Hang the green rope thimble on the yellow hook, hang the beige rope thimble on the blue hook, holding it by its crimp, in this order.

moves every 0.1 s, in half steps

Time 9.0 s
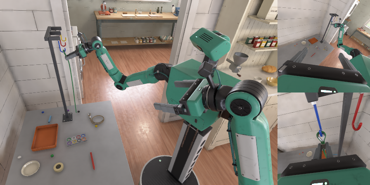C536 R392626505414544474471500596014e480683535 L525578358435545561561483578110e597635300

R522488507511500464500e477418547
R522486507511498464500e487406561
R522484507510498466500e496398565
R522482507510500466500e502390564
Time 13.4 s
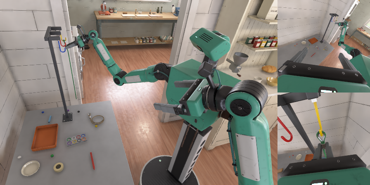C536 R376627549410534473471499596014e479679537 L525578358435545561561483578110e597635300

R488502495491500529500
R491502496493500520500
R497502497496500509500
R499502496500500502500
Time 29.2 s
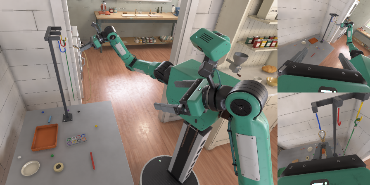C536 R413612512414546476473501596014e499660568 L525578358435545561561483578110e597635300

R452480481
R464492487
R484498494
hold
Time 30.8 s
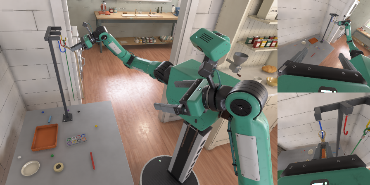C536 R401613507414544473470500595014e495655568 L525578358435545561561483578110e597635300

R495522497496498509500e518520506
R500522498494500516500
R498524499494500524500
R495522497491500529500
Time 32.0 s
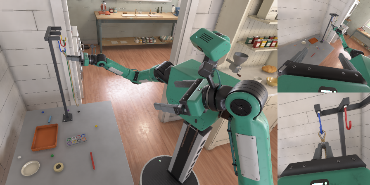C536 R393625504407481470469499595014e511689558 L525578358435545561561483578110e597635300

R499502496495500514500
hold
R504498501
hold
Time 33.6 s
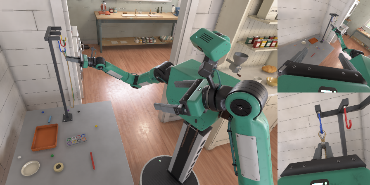C536 R392626504408475470470499595014e511694554 L525578358435545561561483578110e597635300

hold
hold
hold
hold
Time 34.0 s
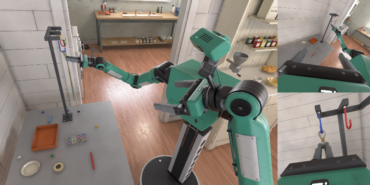C536 R392626504408475470470499595014e511694554 L525578358435545561561483578110e597635300

hold
hold
hold
hold
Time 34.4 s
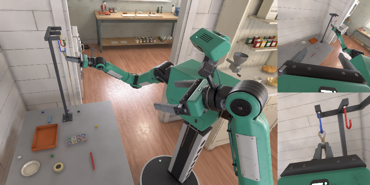C536 R392626504408475470470499595014e511694554 L525578358435545561561483578110e597635300

hold
hold
hold
hold
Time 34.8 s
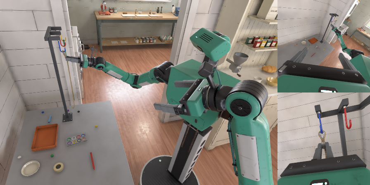C536 R392626504408475470470499595014e511694554 L525578358435545561561483578110e597635300

hold
hold
hold
hold
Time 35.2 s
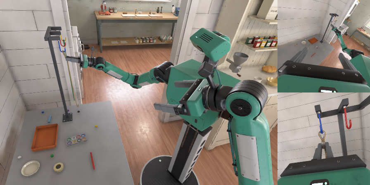C536 R392626504408475470470499595014e511694554 L525578358435545561561483578110e597635300

hold
hold
hold
hold
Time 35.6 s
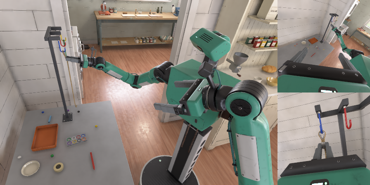C536 R392626504408475470470499595014e511694554 L525578358435545561561483578110e597635300

R504498501500500500531
hold
hold
hold
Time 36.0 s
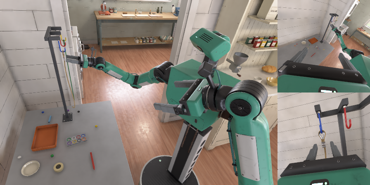C536 R392626504408475470470499595045e511694554 L525578358435545561561483578110e597635300

R509498502
R522500507e512516491
R540502510e526526489
R558500516e541522500
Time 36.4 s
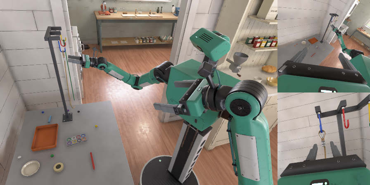C536 R396626505408475470470499595045e514697553 L525578358435545561561483578110e597635300

R570500521e554516511
R576496524e562510517
R579494525e565506518
R576494524e565504518
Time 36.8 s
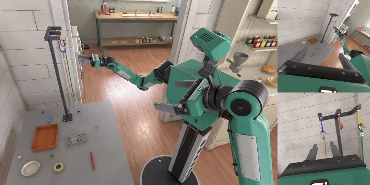C536 R412626510408475470470499595045e528700556 L525578358435545561561483578110e597635300

R567494520e558502516
R552494516e544500511
R534494510e527500508
Re511500501
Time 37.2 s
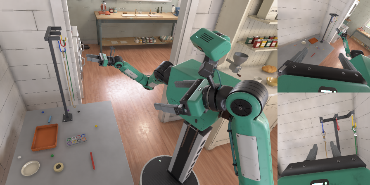C536 R423626514408475470470499595045e539700559 L525578358435545561561483578110e597635300

hold
R502498500
hold
hold
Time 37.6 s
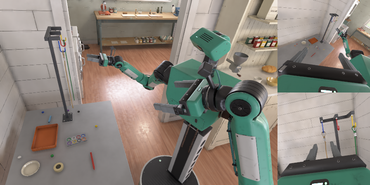C536 R423626514408475470469499595045e539700559 L525578358435545561561483578110e597635300

hold
hold
hold
hold
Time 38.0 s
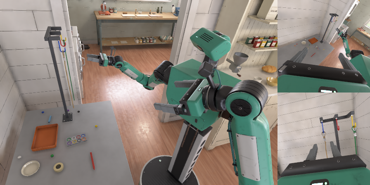C536 R423626514408475470469499595045e539700559 L525578358435545561561483578110e597635300

hold
hold
hold
hold
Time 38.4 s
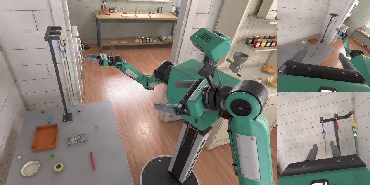C536 R423626514408475470469499595045e539700559 L525578358435545561561483578110e597635300

hold
hold
hold
hold
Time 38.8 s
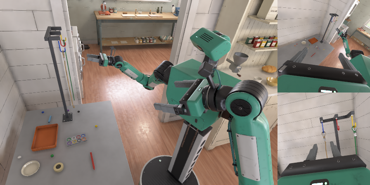C536 R423626514408475470469499595045e539700559 L525578358435545561561483578110e597635300

done
